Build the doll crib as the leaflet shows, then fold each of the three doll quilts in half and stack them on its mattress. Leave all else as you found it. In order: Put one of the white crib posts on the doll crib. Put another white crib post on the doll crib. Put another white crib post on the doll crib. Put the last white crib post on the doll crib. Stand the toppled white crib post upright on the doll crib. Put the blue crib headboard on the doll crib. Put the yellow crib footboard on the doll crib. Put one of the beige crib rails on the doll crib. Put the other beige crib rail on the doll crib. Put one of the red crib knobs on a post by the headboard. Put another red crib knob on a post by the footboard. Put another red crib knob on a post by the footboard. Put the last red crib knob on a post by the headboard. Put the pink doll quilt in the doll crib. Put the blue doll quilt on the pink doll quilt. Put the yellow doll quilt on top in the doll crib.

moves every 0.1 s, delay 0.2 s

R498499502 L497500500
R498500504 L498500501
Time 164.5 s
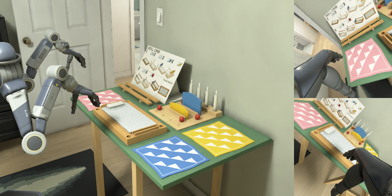C523 R425651579503600505575495566096t515488623i521606624m504606625r487607622l472604602e384656514 L393637688501600502427502432097t515512623i521394624m504394625r487393622l472396602e325648653

R499493504e488495495 L499494501500500500500e512485495
R498485504e486487495 L499486501e511477495
R498479503e488481494 L499480500e512472495
R498475503e493478492 L498476501e515469496
R498476503e493479492 L499477501e515470496
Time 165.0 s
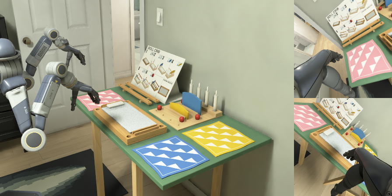C523 R425646579502600504574496567096t515488623i521606624m504606625r487607622l472604602e384652514 L393632688501600502427502432097t515512623i521394624m504394625r487393622l472396602e325645653

R498480503e489482493 L499481501e513472496
R498480504e488483493 L499482501e513473495
R498481504e486483493 L498482501e512473494
R498481503e485483493 L498482501e512473494
R498481503e485484493 L499482501e512473495
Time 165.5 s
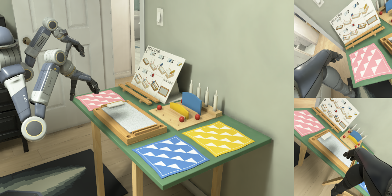C523 R425633579502600504574496567096t515488623i521606624m504606625r487607622l472604602e386640513 L393619688501600502427502432097t515512623i521394624m504394625r487393622l472396602e326633654

R498482504e485484493 L499483501e512473494
R498486504e480486494 L499487501e510476493
R498492503e479493494 L499494501e510482493
hold
L498502501
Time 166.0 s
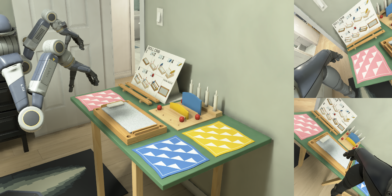C523 R425624579502600504574495567096t515488623i521606624m504606625r487607622l472604602e385629514 L393610688501600502427503432097t515512623i521394624m504394625r487393622l472396602e325622653

hold
hold
hold
B502498502
B506492507
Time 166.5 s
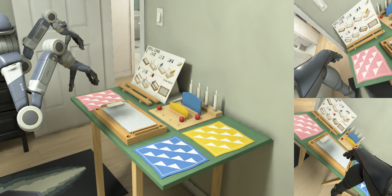C523 R425623579502600504574495567096t515488623i521606624m504606625r487607622l472604602e384629514 L393610688501600502427502432097t515512623i521394624m504394625r487393622l472396602e325621653

B512483514
B519475521
B525468527
B530463532
B534458537
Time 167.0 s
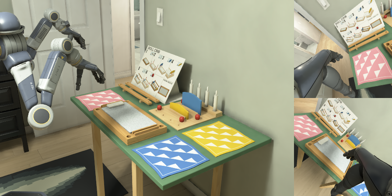C523 R435623583502600504571495570096t515488623i521606624m504606625r487607622l472604602e394629516 L397610691501600502430503428097t515512623i521394624m504394625r487393622l472396602e330621653

B537455541
B540451543
R514507504 B542449544
B542448545
B542450545
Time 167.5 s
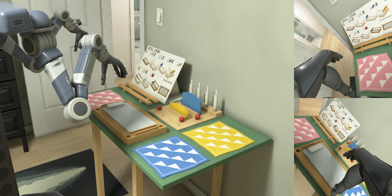C523 R461622599502600504559495580096t515488623i521606624m504606625r487607622l472604602e432628526 L408609699502600502442503419097t515512623i521394624m504394625r487393622l472396602e350620652

B540454543
R495495493 B536459540
B531462535
B526465529
R502500495 B520471523
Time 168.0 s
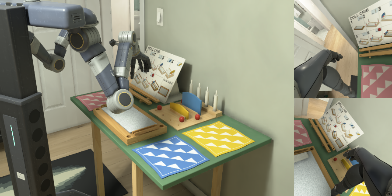C523 R489624624501600503545497589096t515488623i521606624m504606625r487607622l472604602e470629542 L420611715501600501456502410097t515512623i521394624m504394625r487393622l472396602e371620655

B515478517
R495499503500500499500 B510487511
hold
hold
hold
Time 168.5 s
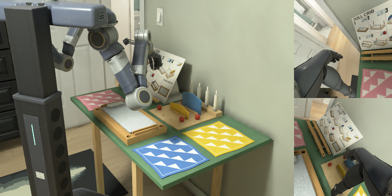C523 R502624633500600504539496592096t515488623i521606624m504606625r487607622l472604602e489629553 L426611718500600502463502407097t515512623i521394624m504394625r487393622l472396602e382619657

hold
hold
hold
hold
hold
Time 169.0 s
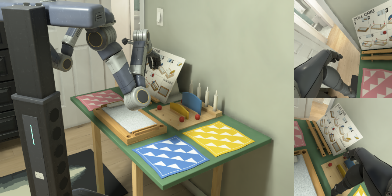C523 R501624633500600504539496592096t515488623i521606624m504606625r487607622l472604602e488629553 L426610718500600502462502407097t515512623i521394624m504394625r487393622l472396602e382619657

hold
hold
R505500500500501500500t500504501i500496501m500496500r500496500l500497502
R513501502500503500500t500512501i500488501m500488500r500488500l500491505
R521501503500504500500i500486501m500488500r500488500
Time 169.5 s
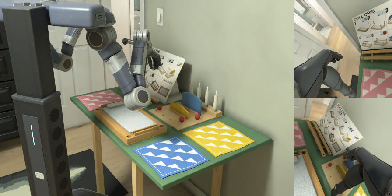C523 R501624633501600504539496592096t515488623i521605624m504606625r487607622l472604602e488629553 L426610718500600502462502407097t515512623i521394624m504394625r487393622l472396602e382619657

R526501503500505500500t500512500i500489500m500488500r500489500l501491504
R533502503500506500500t500512500i500489500m500488500r500488500l501490503
R538503504499507500500t500513500i500489500m500488500r500488500l500490502
R540503505499508500500t500511500i500490500m500488500r500488500e516489502
R540502505500508499500t500512500i500496500m500498500r500495500l500495500e516489502
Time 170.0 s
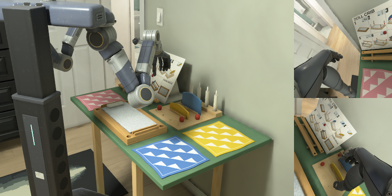C523 R517625635500600503548497588064t515507624i521585626m504587625r488587622l473589609e492627553 L426610718500600502462502407097t515512623i521394624m504394625r487393622l472396602e382619657

R540502505500508499500t500501500i500498500m500498500r500498500l500497500e514490504
R540502505500508500500t500505499i500495499m500497499r500499500l500496500e514489506
R540502505500507500500t501519496i500487498m500491499e514489507
R539502505500507499500t500503500i500498500m500499500e514489508
R539502505500508499500t500493501i500504501m500501501r500499500e514488509
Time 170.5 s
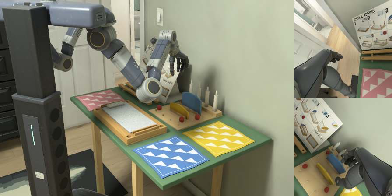C523 R540627638500600502561498580043t515519624i521576625m504578625r488579622l472581609e501621555 L426610718500600502462502407097t515512623i521394624m504394625r487393622l472396602e382619657

R540502505500508499500i500507501e514487510
R540502505500508500500e514487511
R539502504500508500500e514486513
R539502505500508499500e514485514
R539502505500508499500
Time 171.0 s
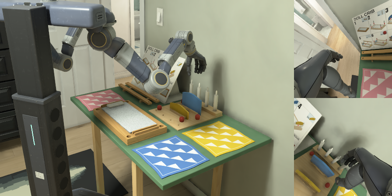C523 R563629641500600501572499570045t515517624i521577626m504577626r488578622l472580609e509614560 L426610718500600502462502407097t515512623i521394624m504394625r487393622l472396602e382619657

R539503505500508499500
R539505505499508499500
R536512504499508500500
R531521504500507500500
R521528503500504499500
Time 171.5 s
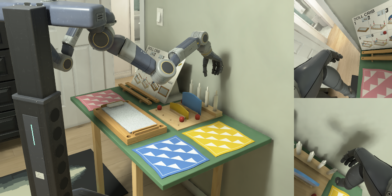C523 R586632644500600500581500558046t515516624i521577626m504577626r488578622l472580609e516605569 L426610718500600502462502407097t515512623i521394624m504394625r487393622l472396602e382619657

R512530501
R504527500
R500521499
R498514499
R498508500
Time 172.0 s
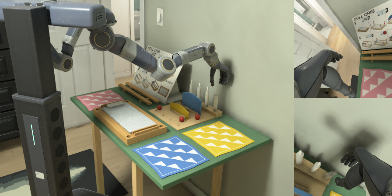C523 R595647645500600500584500554046t515516624i521577626m504577626r488578622l472580609e517604577 L426610718500600502462502407097t515512623i521394624m504394625r487393622l472396602e382619657

hold
hold
hold
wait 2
R498498498e502497498
R497497498
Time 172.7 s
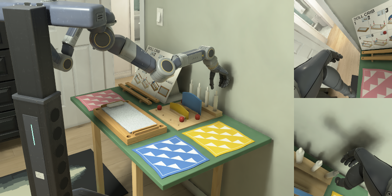C523 R595650645500600500584500554046t515516624i521577626m504577626r488578622l472580609e516605577 L426610718500600502462502407097t515512623i521394624m504394625r487393622l472396602e382619657

hold
hold
hold
R499503500
R499507500
R499511499
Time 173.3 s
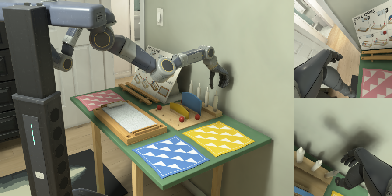C523 R595650644500600500584500554046t515516624i521577626m504577626r488578622l472580609e516605576 L426610718500600502462502407097t515512623i521394624m504394625r487393622l472396602e382619657

R499515499
R498519499
R498522499
R499522499
R499520499
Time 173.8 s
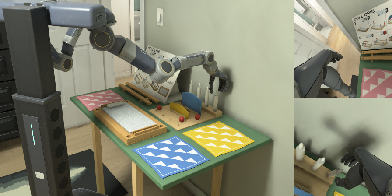C523 R595658644500600500584500554046t515516624i521577626m504577626r488578622l472580609e515607577 L426610718500600502462502407097t515512623i521394624m504394625r487393622l472396602e382619657

R499516500501501500500
R499511499
R498507499
R498503500
hold
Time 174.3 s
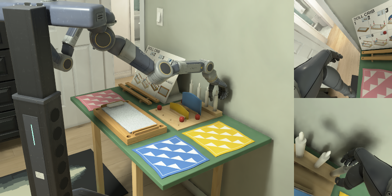C523 R595668644500600501585500553046t515516624i521577626m504577626r488578622l472580609e513609580 L426610718500600502462502407097t515512623i521394624m504394625r487393622l472396602e382619657

R499499499
hold
hold
Rt500505500i500495500m500495500r500496500l500496500
Rt500506500m500494500r500495500l500495500
Ri500494500m500494500r500495500l500495500
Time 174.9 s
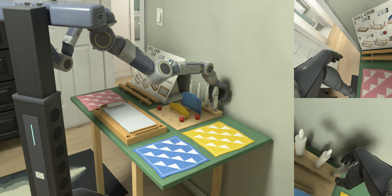C523 R595670644500600501585500553046t515516624i521577626m504577626r488578622l472580609e513609580 L426610718500600502462502407097t515512623i521394624m504394625r487393622l472396602e382619657

Rt500504500i500494500m500494500r500495500l500495500
Rt500504500i500494500m500494500r500494500l500495500
Rt500504500i500494500m500494500r500495500l500495500
Rt500504500i500494500m500494500r500494500l500495500
Rt500504500i500494500m500494500r500494500l500495500
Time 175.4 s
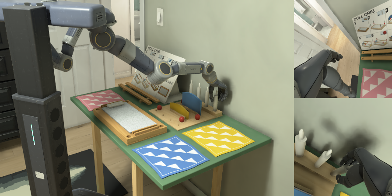C523 R595669644500600501585500553028t515524624i521567626m504567626r488569622l472571609e513609580 L426610718500600502462502407097t515512623i521394624m504394625r487393622l472396602e382619657

Rt500504500i500494500m500494500r500494500l500495500
Rt500505500i500494500m500494500r500494500l500494500
Rt499500500i500494500m500499499r500494500l501494500
Rt500509497i500495498m500497498r500493500l501491500
Rt502527490i499487494m500493496
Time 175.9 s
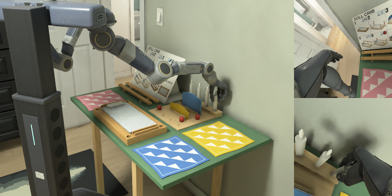C523 R595669644500600501585500553016t515528625i521559626m504559626r488560622l472563609e513609580 L426610718500600502462502407097t515512623i521394624m504394625r487393622l472396602e382619657

Rt504534486i499485493m500491496
Rt504531487i499484493m501490496
Ri499482493m501488495r500499500
Rt503528488
hold
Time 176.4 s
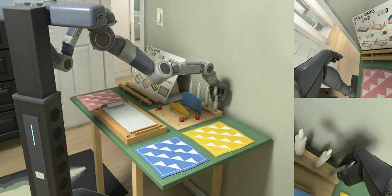C523 R595670644500600501585500553012t516532623i522558625m503560626r488554622l473555609e513609580 L426610718500600502462502407097t515512623i521394624m504394625r487393622l472396602e382619657

hold
R498495500
R498491500
R499487499m502486494
R498484499
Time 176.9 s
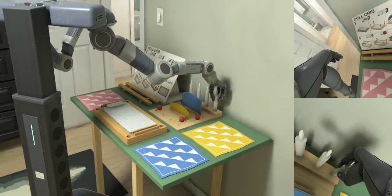C523 R595669645500600501585500553011t516533623i523557625m503560626r488553622l473555609e513609580 L426610718500600502462502407097t515512623i521394624m504394625r487393622l472396602e382619657

R498480499
R499477499
R499473499e506491497
R497470499e507490495
R494468496
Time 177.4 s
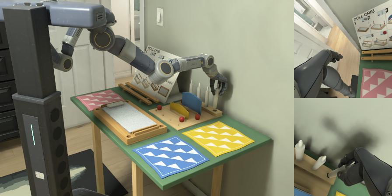C523 R595659644500600501585500553011t516533623i523557625m503560626r488553622l473555609e514608578 L426610718500600502462502407097t515512623i521394624m504394625r487393622l472396602e382619657

R489467493
R479472487500497500500
R469481481499495500500t503531486i496481491m502484492
R464490478499495500500t504535483i496479489m502483491
R463497477500495501500t505538480i499476488m502482491
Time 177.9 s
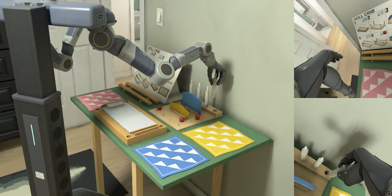C523 R588643640500600500583499556011t516533623i523557625m503560626r488553622l473555609e515607571 L426610718500600502462502407097t515512623i521394624m504394625r487393622l472396602e382619657

R462501476500495501500i501477489e479520474
R462502476500495501500e477519475
R462501476500495501500e475519479
R462501477499494501500e473519482
R462502477499494501500e471518485
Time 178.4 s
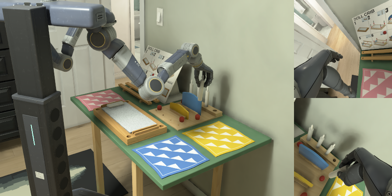C523 R568642627500600501578499563010t516533623i520556625m503561626r488553622l473555609e503619556 L426610718500600502462502407097t515512623i521394624m504394625r487393622l472396602e382619657

R462501477500495500500t503537481m502481490
R461501477500495500500e461524500
R462501477500495501500e456527514
R462501477500495501500e454525523
R462502476499495501500e453520527
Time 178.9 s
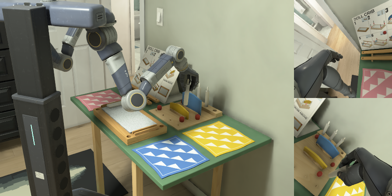C523 R547642615501600500571499570011t516533623i521556625m506561626r488553622l473555609e484631550 L426610718500600502462502407097t515512623i521394624m504394625r487393622l472396602e382619657

R462502476499495501500e455515528
R462503477499494501500e457511528
R465506478499494500500e460507525
R469510481500495501500e462503522
R476515485500496501500
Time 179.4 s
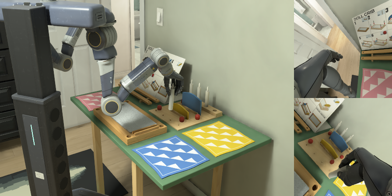C523 R527643602500600500565500576010t516533623i521556625m506561626r488553622l473555609e458641564 L426610718500600502462502407097t515512623i521394624m504394625r487393622l472396602e382619657

R482520489
R488521492t503535483i499481491m499481490
R493520495t502528488i499485493m499483491
R497517497t502526490i498487494
R498514498i497491496m498481491
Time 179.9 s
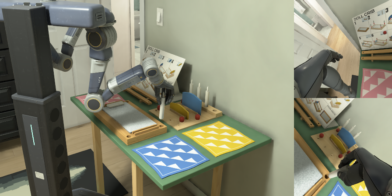C523 R517653596500600500561500579009t516534623i523552624m507562627r488553622l473555609e439641575 L426610718500600502462502407097t515512623i521394624m504394625r487393622l472396602e382619657

R499510499t502524489i499491497m498488496r501495498l500497500
R499507500t504525487i499486494m499497500r501495497l500498500
Rt500495504i501503502m500505505r500499500
R500501499t500497504i502499502m500501504
Rt500499502
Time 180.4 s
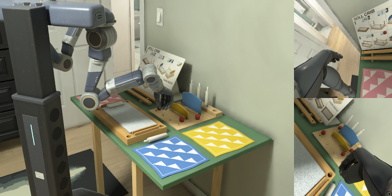C523 R517659595500600500561500579000t514544621i519552624m504549622r488549620l473553609e434639577 L426610718500600502462502407097t515512623i521394624m504394625r487393622l472396602e382619657

R499499499t501506498i500496498m500499499
Rt503524490i499486494m501493497
Rt505536481i498480490m501490495
Rt504528486i498484492m500492496
R502496502t503516491i499491495m500499497r499505501l499505501
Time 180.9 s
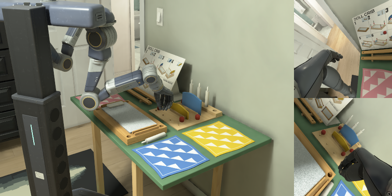C523 R517659595500600500561500579000t514545623i521552626m504550625r488551621l473553609e434639577 L426610718500600502462502407097t515512623i521394624m504394625r487393622l472396602e382619657

R506491505500501500500t501490500i498508500m500510501r499516501l498511501
R510485509500502500500t499467504i499526503m499526502r500520500l499523500
R513480512500503500500t499463505i500525503m499525502r501520499l501520499
R517476516500504500500t500472503i499520501m500517500r500513499l501513499
R521474520500504500500m501506499r500507500l501506499
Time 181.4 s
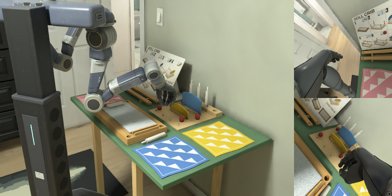C523 R520655599500600500563501578017t514534623i523565626m503567626r487568622l471570610e439640575 L426610718500600502462502407097t515512623i521394624m504394625r487393622l472396602e382619657

R524476523500504500500t501496500i499503499
R527480525501504500500t500499500
R528485527501505499500t501501501i499499499e543493498
R529490528500505499500
R530494528500504499500
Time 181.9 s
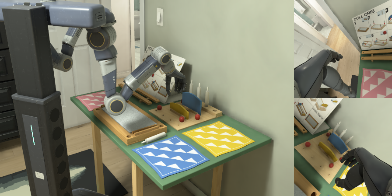C523 R534642611499600499569501573047t514515624i522578626m504577625r487578622l472580609e463641566 L426610718500600502462502407097t515512623i521394624m504394625r487393622l472396602e382619657

R530496527501504499500
R530497527501505500500
R530497528501505500500
R530497528500504499500
R530497527500504499500
